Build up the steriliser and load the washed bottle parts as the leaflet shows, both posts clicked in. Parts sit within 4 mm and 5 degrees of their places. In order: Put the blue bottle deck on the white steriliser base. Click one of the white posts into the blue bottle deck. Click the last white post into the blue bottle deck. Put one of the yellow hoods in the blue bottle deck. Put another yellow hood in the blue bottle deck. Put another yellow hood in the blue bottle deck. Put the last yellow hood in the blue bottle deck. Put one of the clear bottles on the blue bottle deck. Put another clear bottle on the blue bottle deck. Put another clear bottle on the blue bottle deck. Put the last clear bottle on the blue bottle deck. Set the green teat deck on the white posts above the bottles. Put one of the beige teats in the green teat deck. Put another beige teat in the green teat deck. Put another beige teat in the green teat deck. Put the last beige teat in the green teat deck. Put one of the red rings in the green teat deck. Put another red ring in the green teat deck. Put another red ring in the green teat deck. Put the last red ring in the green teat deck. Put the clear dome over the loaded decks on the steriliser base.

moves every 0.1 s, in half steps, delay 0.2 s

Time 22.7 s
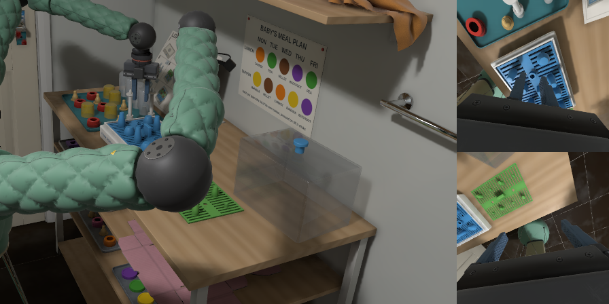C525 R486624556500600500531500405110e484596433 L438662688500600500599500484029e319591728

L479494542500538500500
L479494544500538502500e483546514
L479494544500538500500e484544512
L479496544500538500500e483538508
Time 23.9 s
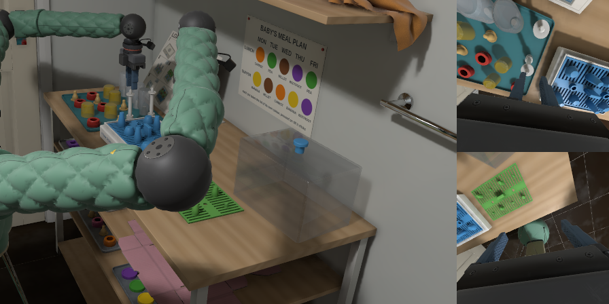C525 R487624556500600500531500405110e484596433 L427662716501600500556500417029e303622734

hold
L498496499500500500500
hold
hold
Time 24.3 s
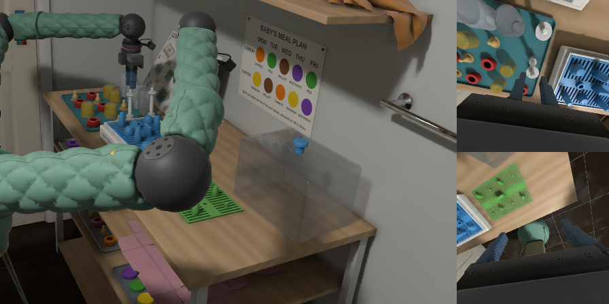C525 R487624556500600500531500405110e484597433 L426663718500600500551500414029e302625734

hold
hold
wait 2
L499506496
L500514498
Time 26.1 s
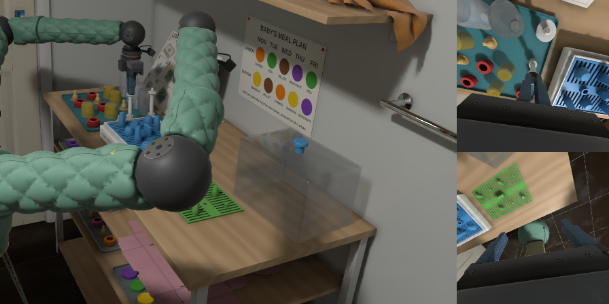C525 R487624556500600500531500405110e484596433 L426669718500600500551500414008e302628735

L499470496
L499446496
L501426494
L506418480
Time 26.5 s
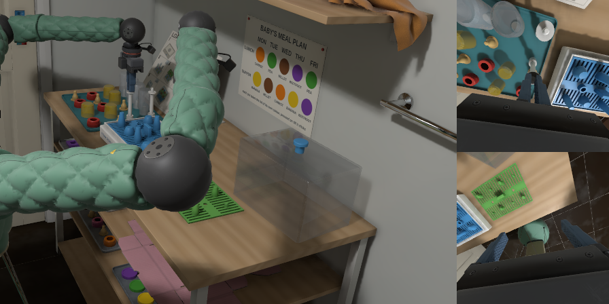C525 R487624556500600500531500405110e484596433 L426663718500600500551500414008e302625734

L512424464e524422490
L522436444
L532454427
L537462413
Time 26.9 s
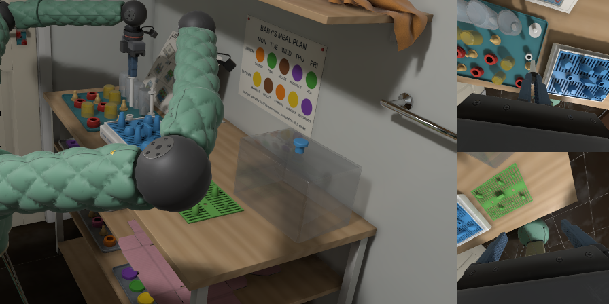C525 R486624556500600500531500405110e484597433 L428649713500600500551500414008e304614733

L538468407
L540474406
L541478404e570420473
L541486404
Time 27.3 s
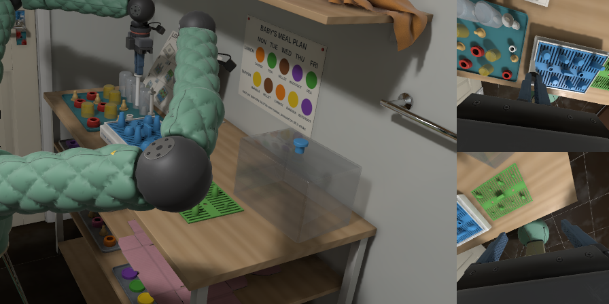C525 R487624556500600500531500405110e484596433 L438641692499600501551501414008e317588727

L543492402
L543496402
L540502400
L539512405e586452465
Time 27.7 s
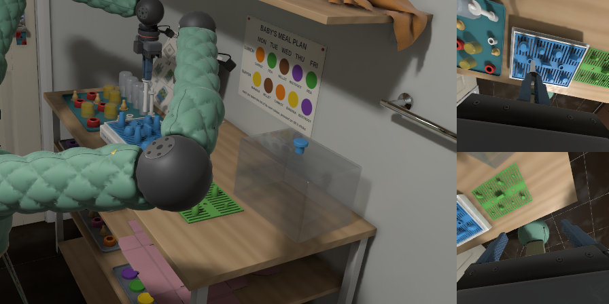C525 R487624556500600500531500405110e484596433 L447640672499600501551501414008e331573719

L537524413e585466470
L530534427
L522538446
L513532466
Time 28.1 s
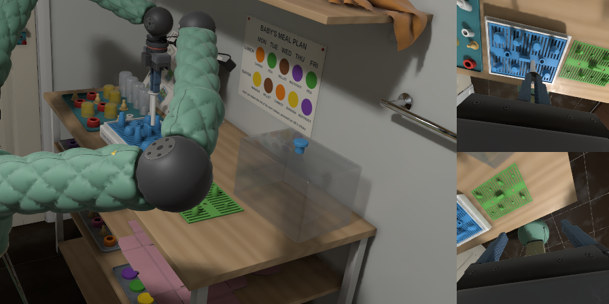C525 R487624556500600500531500405110e484596433 L456645654499600501551501414008e347563712

L505520485
L499510494
hold
hold
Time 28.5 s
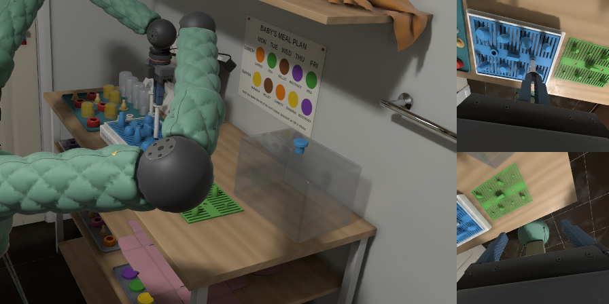C525 R487624556500600500531500405110e484596433 L458651649500600500551500414008e352562711

hold
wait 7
L498498500
L500498500
L500500500
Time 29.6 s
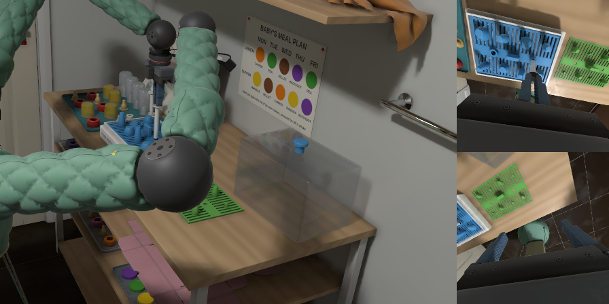C525 R487624556500600500531500405110e484596433 L458651649500600500551500414008e352563711

L500504500
L498508499
L497510497
L497510497
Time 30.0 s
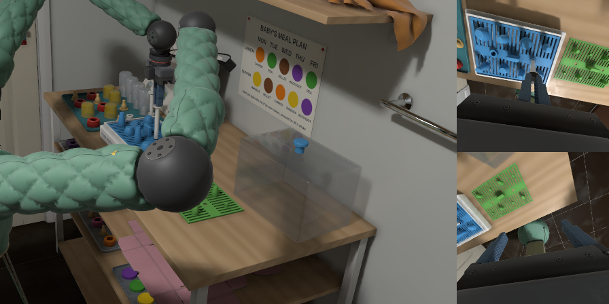C525 R487624556500600500531500405110e484596433 L458652649500600500551500414008e353563711

L498508499
L498508499
L497508497
L497508497
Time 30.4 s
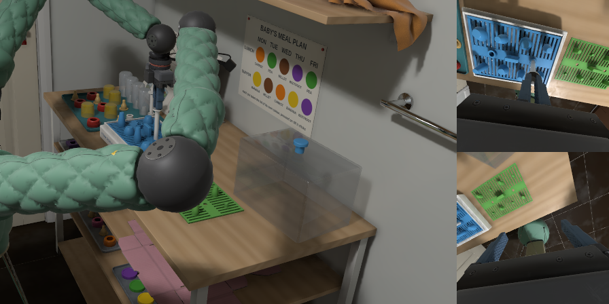C525 R487624556500600500531500405110e484596433 L458654649500600500551500414008e353563711

L498512499
L498516499
L498518500
L500498500500500500500
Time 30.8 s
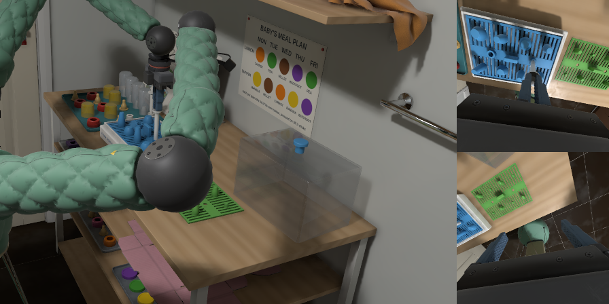C525 R486624556500600500531500405110e484596433 L458655649500600501551500414008e354563711

hold
L498498499
hold
hold
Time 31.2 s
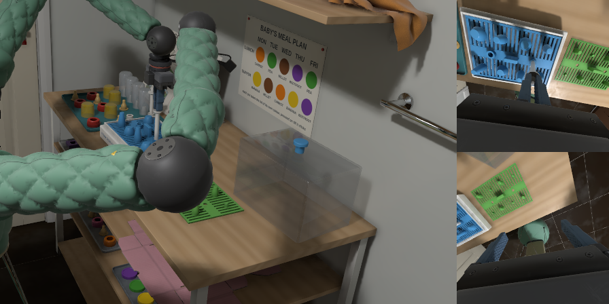C525 R487624556500600500531500405110e484596433 L458655649500600500551500414008e354563711

hold
L498498499500500500521
hold
hold
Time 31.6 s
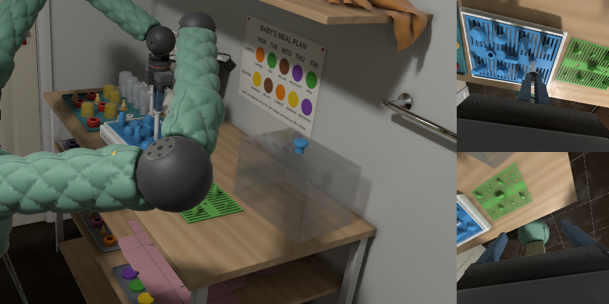C525 R487624556500600500531500405110e484596433 L458655649500600500551500414008e353563711

hold
hold
L498486499
L498472499
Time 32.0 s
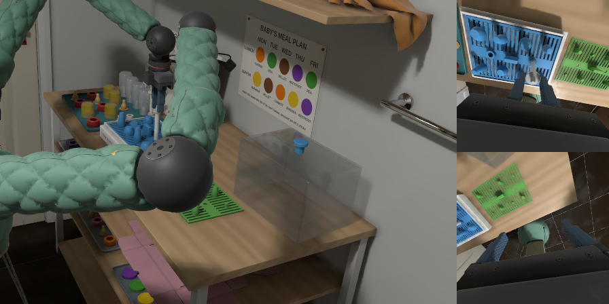C525 R487624556500600500531500405110e484596433 L458655649500600500551500414029e353563711

L497450505
L497434513
L492444535
L486470563
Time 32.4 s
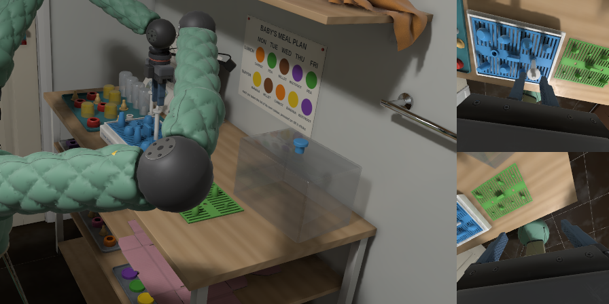C525 R487624556500600500531500405110e484596433 L457646651500600500551500414029e349562710

L484498588e465544537
L482516599e466554541
L481526601e468556538
L481526601e467556534
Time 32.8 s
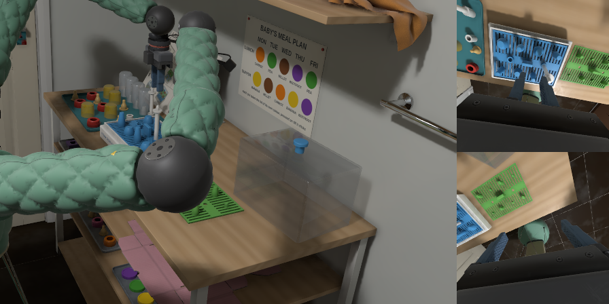C525 R487624556500600500531500405110e484596433 L455645667500600500551500414029e339570717

L482526597
L480528599
L482526597
L482526597
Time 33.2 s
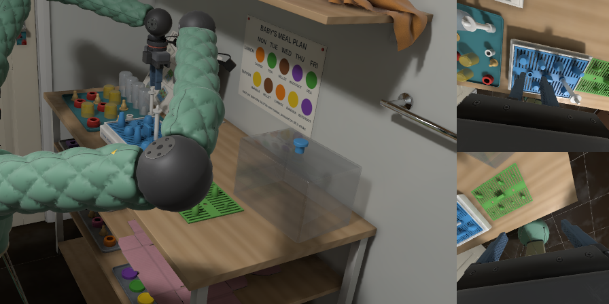C525 R487624556500600500531500405110e484596433 L451651690500600500551499414029e329583725

L481528601
L482526599e482548519
L483524594e487544515
L482524590e491538512
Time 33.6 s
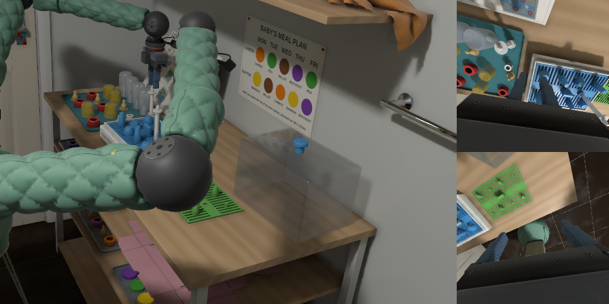C525 R487624556500600500531500405110e484596433 L447657709500600499551499414029e323591728

L486518571
L490510545
L494502520
hold
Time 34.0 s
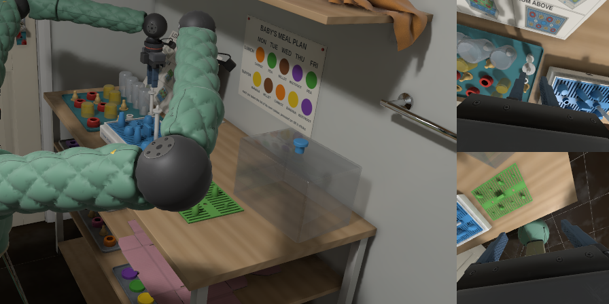C525 R487624556500600500531500405110e484596433 L444663727500600500551499414029e317602732

hold
hold
L500504500
L500514500
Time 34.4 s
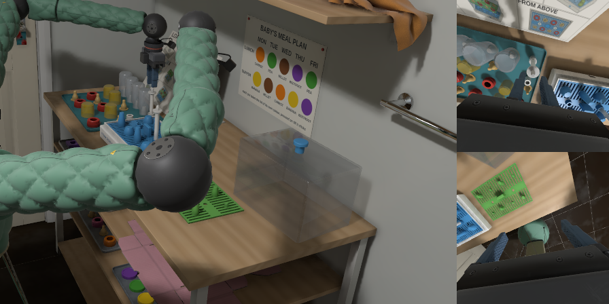C525 R487624556500600500531500405110e484596433 L444663728500600500551500414029e317602732

L500520500
L500522498
L497516497
L497506497
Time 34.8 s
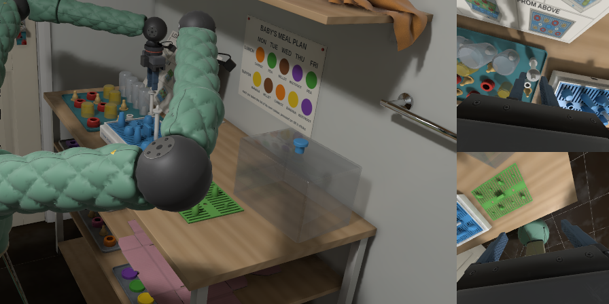C525 R487624556500600500531500405110e484596433 L444667729500600500551500414029e317602732

hold
hold
L500496498500500500471
hold
hold
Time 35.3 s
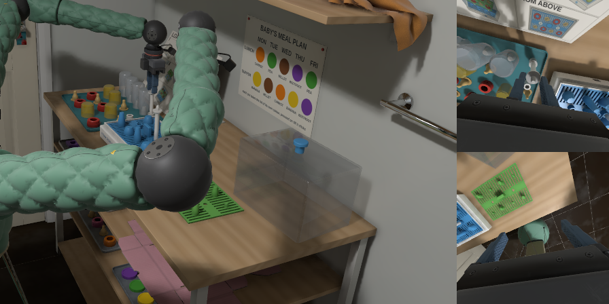C525 R487624556500600500531500405110e484596433 L444669729500600500551500414029e318603732

hold
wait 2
L497494497
L497482497
L498466499
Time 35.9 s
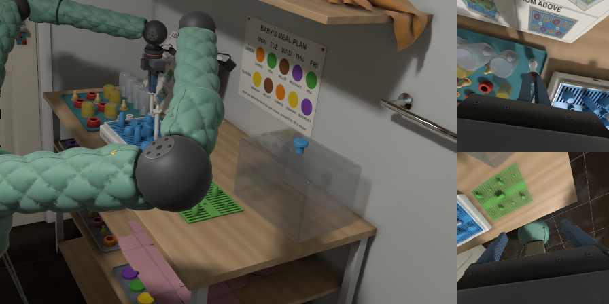C525 R487624556500600500531500405110e484596433 L444669729500600500551500414008e318603732

L497440497
L498420490
L497416470e514464489
L494426448e514466489
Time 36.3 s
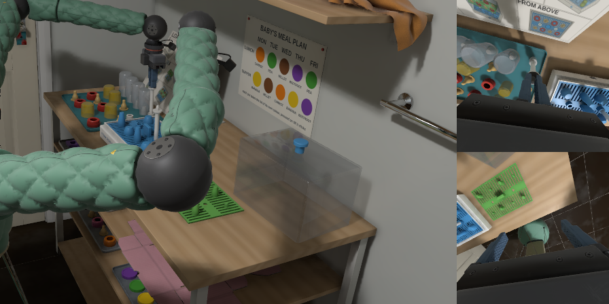C525 R487624556500600500531500405110e484596433 L444660728501600500551500414008e317599731

L492444422e512466489
L490462404e516464488
L489474392e518464488
L490480385e522462487
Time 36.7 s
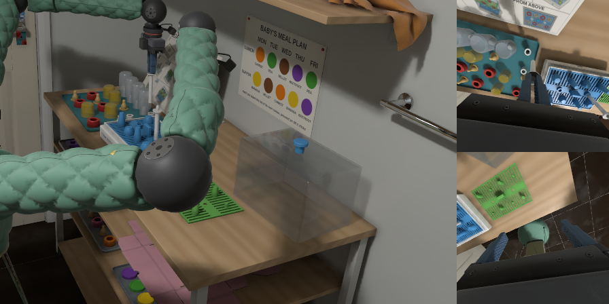C525 R487624556500600500531500405110e484596433 L443646716500600501551500414008e317593729

L490492387e525462486
L488506388e529462485
L489520402e532470488
L492528420e533478492
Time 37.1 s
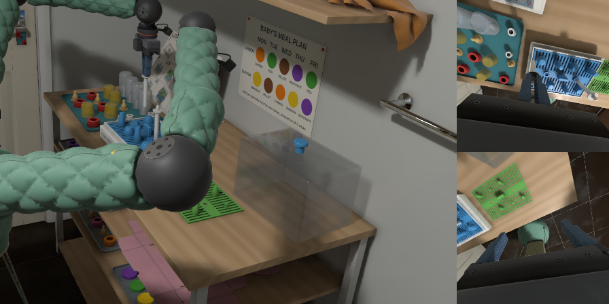C525 R487624556500600500531500405110e484596433 L441644692500600501551501414008e320586726

L494528446
L495518470
L497508488
hold
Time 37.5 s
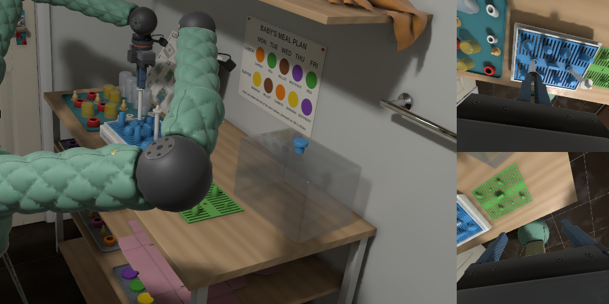C525 R487624556500600500531500405110e484596433 L440650678500600501551500414008e323583725

hold
hold
hold
hold
L499496496
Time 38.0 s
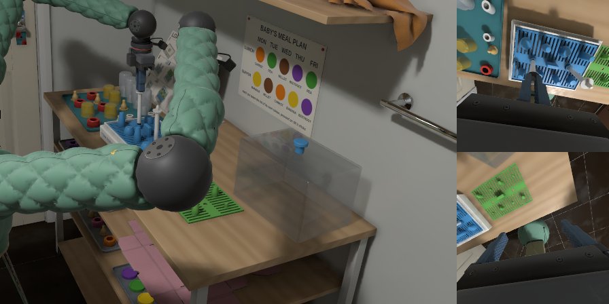C525 R487624556500600500531500405110e484596433 L440651677500600500551500414008e323583725

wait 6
L500498498
L500500500
L498502500
L498506499
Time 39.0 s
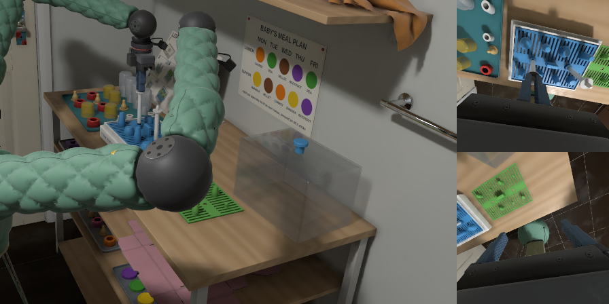C525 R487624556500600500531500405110e484596433 L440651677500600500551500414008e324583725

L498508499
L497508497
L497508497
L497508497
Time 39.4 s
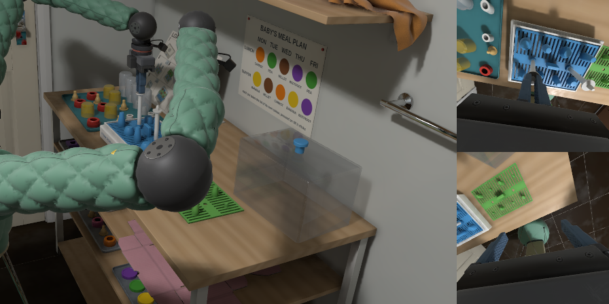C525 R487624556500600500531500405110e484596433 L440653677500600500551500414008e324584725

L497506497
L499508496
L499508496
L497512497
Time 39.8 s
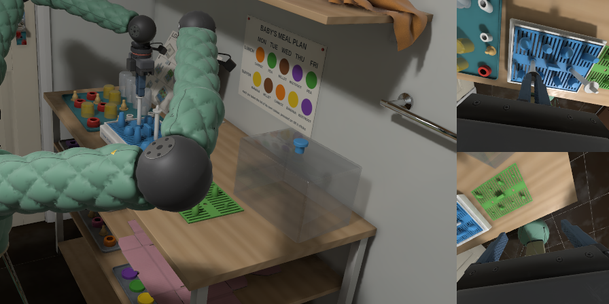C525 R487624556500600500531500405110e484596433 L440655677500600500551500414008e324584725

L498516499
L498520499
L500498498500500500500
hold
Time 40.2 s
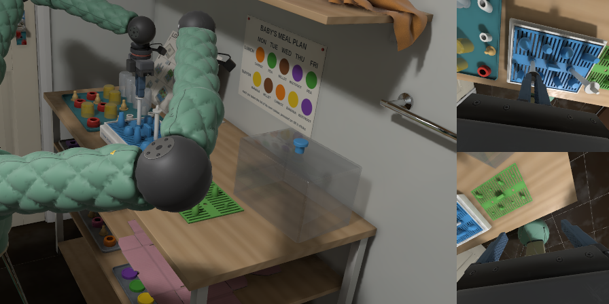C525 R486624556500600500531500405110e484596433 L440655677501600500551500414008e324584725

hold
hold
hold
hold
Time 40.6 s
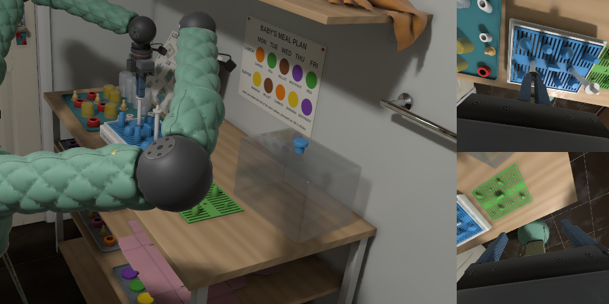C525 R487624556500600500531500405110e484596433 L440655677500600500551500414008e324584725

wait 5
L500496498500500500521
hold
hold
L497496497
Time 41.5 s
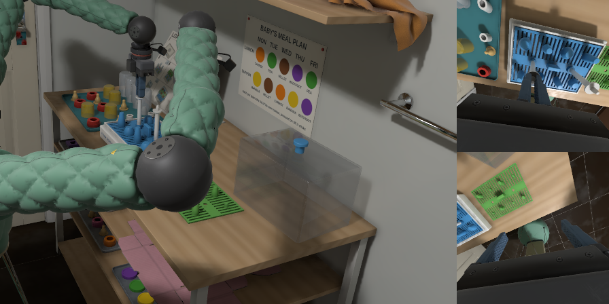C525 R487624556500600500531500405110e484596433 L440655677500600500551500414027e324584725

L491492498500500500539
L482482502
L464476513501498498500
L444476525503498495500
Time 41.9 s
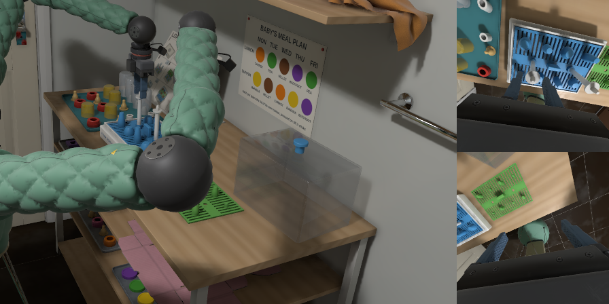C525 R487624556500600500531500405110e484596433 L439655677500600500551500414061e322585726

L433490540504500493500
L436514552504500493500
L445532556505500495500e447634529
L457536555505500497500
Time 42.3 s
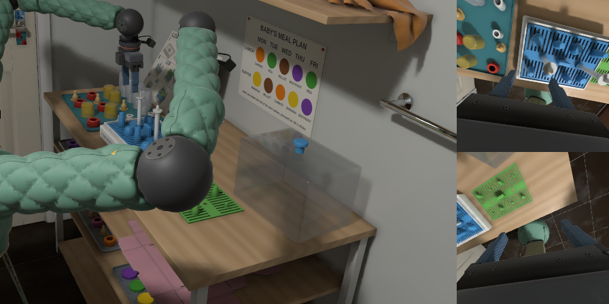C525 R486624556500600500531500405110e484596433 L428652684505600502551499414068e306604731

L466534549503500497500
L468534549503500497500
L470538554505500495500e488660501
L469542561505500495500e481644490
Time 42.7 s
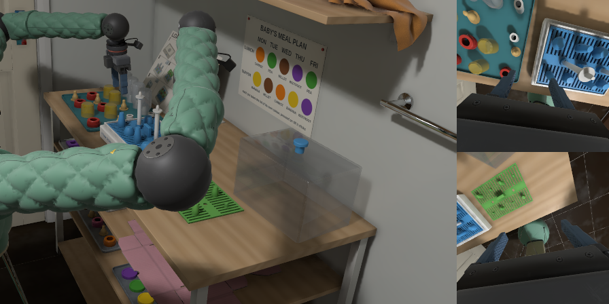C525 R487624556500600500531500405110e484597433 L420659694508600504551499414068e299629734

L466546567505500497500e469616481
L467548580505500495500e467612473
L469552585507500494500
L471554585507500494500
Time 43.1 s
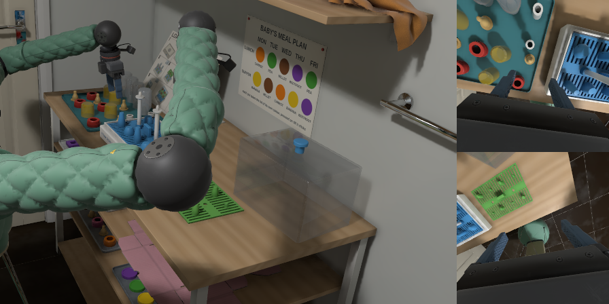C525 R487624556500600500531500405110e484596433 L413669710513599507551499414068e293670730

L476546573505500495500e472566470
L482534554e471522482
L489518531504498499500e472490494
L494506512e486482501
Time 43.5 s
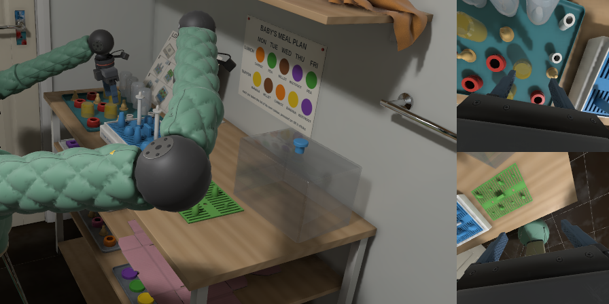C525 R487624556500600500531500405110e484597433 L407681727518598509551499414068e287686723

L498500500502500500500e495486503
hold
hold
L498508499e496490501
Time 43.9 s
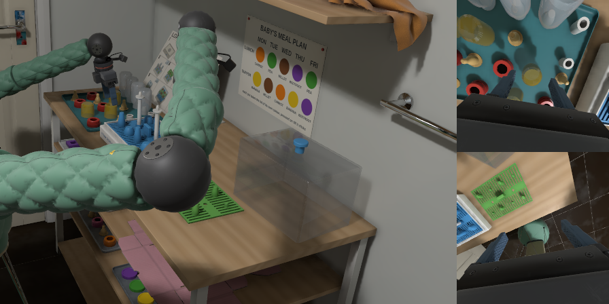C525 R487624556500600500531500405110e484597433 L407683729518598511551500414068e284685723

L498520499e487488499
L500530498e484482500
L500532498e487488499
L500522498
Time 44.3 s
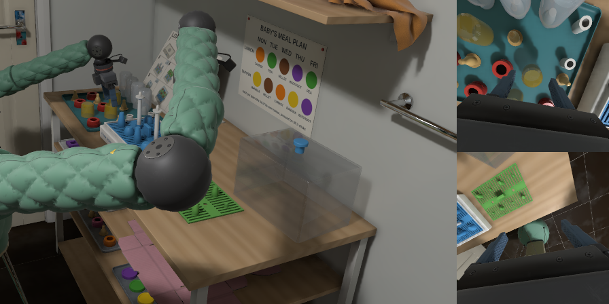C525 R487624556500600500531500405110e484597433 L407686729518598511551500414068e282684722

L499510496
L497502497
hold
hold
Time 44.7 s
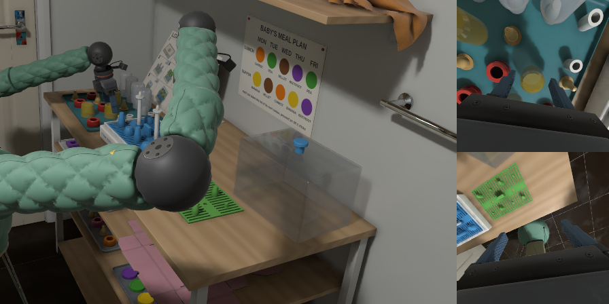C525 R487624556500600500531500405110e484597433 L407690729518598511551500414068e280684722

L500496498500500500460
L500496498500500500460
L500496498500500500460
L500496498500500500460
L498496499500500500460
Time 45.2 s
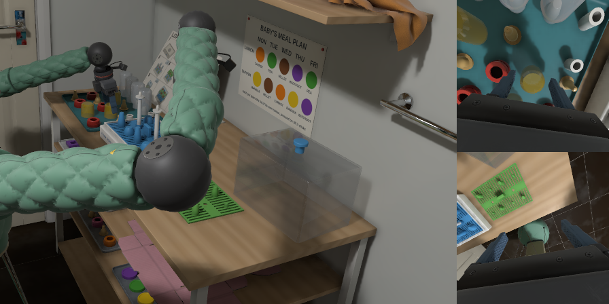C525 R487624556500600500531500405110e484597433 L407691729518598511551500414055e280684722

L498496499500500500490
L499494496500500500490
L501482494500500500490
L502468489
L508446471
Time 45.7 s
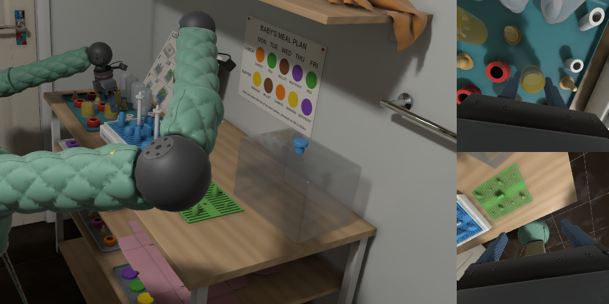C525 R487624556500600500531500405110e484597433 L407691729518598510551500414047e280684722

L513430450
L520428428
L525436414
L529438405
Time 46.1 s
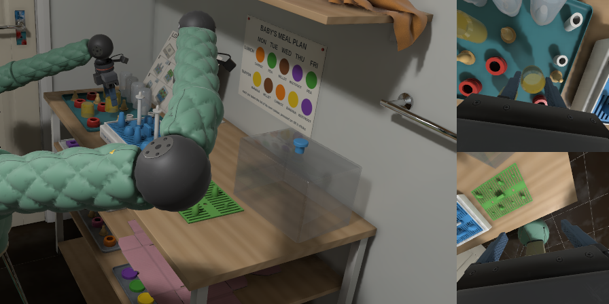C525 R487624556500600500531500405110e484597433 L409679722518598511551500414047e286675727

L531442402
L533446404
L533448404
L536454399
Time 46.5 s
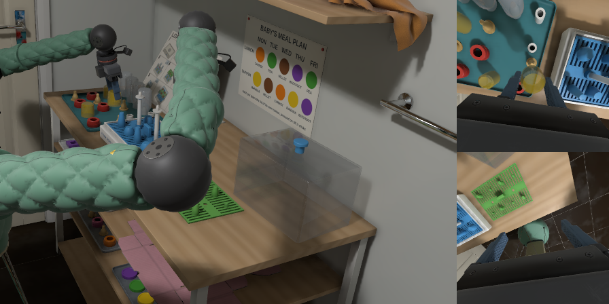C525 R487624556500600500531500405110e484597433 L416667702517598511551501414047e295651733

L536468397e562346502
L539480396e571354496
L543490395e583356487
L547494394e595358478
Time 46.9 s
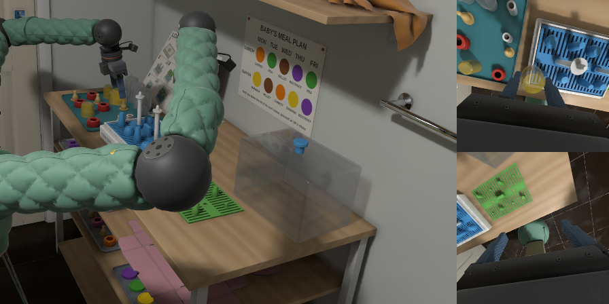C525 R487624556500600500531500405110e484596433 L424659681517598511551501414047e307619734

L549496392e608364469
L553496395e616374461
L557498400e619390454
L562504403e627404448
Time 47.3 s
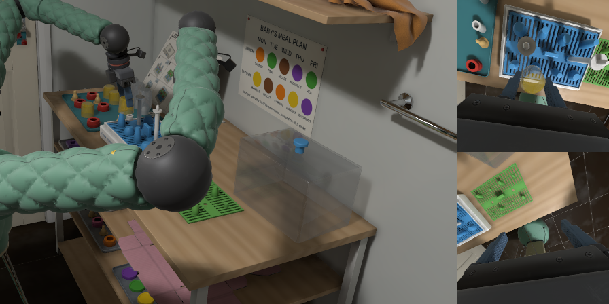C525 R487624556500600500531500405110e484596433 L434658659517598511551501414047e328590728

L562514414e626426450
L556532433e614454459
L544548451e599478469
L527546473e570498482
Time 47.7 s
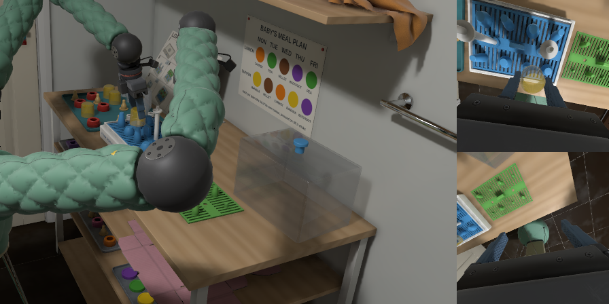C525 R487624556500600500531500405110e484596433 L447661640517598511551501414047e352573718

L512532489e542508494
L503516495
hold
hold
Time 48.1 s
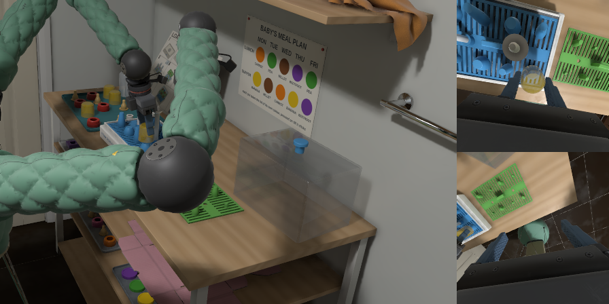C525 R487624556500600500531500405110e484596433 L452670635517598511551500414047e361572715

hold
L500508500
L498518500
L498526499
